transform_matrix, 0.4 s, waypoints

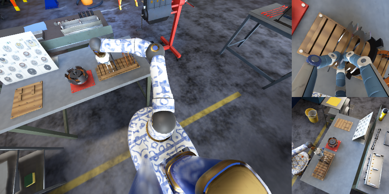R 693 133 132, 50 -1 -87, -1 -100 0, 0, tips 0 -8 146, 4 4 145, -5 4 145. Base. Camera -2 122 689, 42 -21 -88, -45 -89 0
matrix: 0.865 -0.010 0.501 0.693 -0.006 -1.000 -0.008 0.133 0.502 0.004 -0.865 0.132; gripper: 0.000; thumb: 0.000 -0.008 0.146; index: 0.004 0.004 0.145; middle: -0.005 0.004 0.145
base: 0.000 0.000 0.000

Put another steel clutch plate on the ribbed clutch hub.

matrix: 0.865 -0.010 0.502 0.693 -0.007 -1.000 -0.009 0.133 0.502 0.005 -0.865 0.147; gripper: 0.052; thumb: 0.000 0.028 0.116; index: -0.033 -0.019 0.099; middle: 0.032 -0.019 0.100
